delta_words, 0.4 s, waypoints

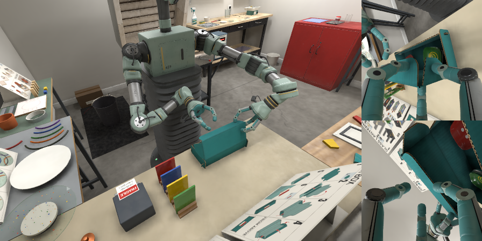R 93 524 616, 47 16 -87, 78 38 50, 48, tips 0 -32 147, 28 16 147, -28 16 147. L 252 559 632, -67 75 -1, 61 55 57, 44, tips 0 29 145, 29 -17 146, -23 -13 145. Base. Camera 1549, -4 63 78, 100 7 0

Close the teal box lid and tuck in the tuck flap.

R left 7 up 31 near 14 tipaway 22 tipleft 1 open 1t500501500i500500500m500500500 L left 1 down 3 tipaway 0 close 15t500499500i495503499m501500500 B500500500
